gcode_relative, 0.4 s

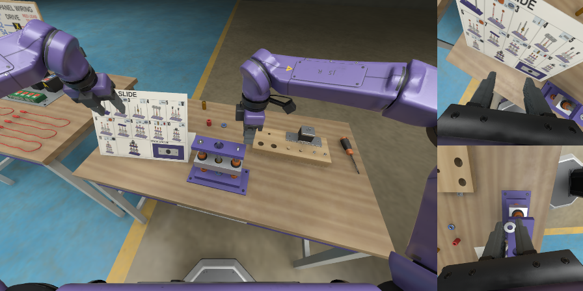R 489 -94 249, 1 -1 -100, -100 5 -1, 21. L 546 331 314, 34 6 -94, 18 -98 0, 51. Base. Head 0 50. Camera 127 0 637, 64 0 -77, 0 -100 0

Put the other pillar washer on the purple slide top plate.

T1 G91 G1 X-5.9 Y11.9 Z1.4 A0.0 B0.0 C0.0 S19.0
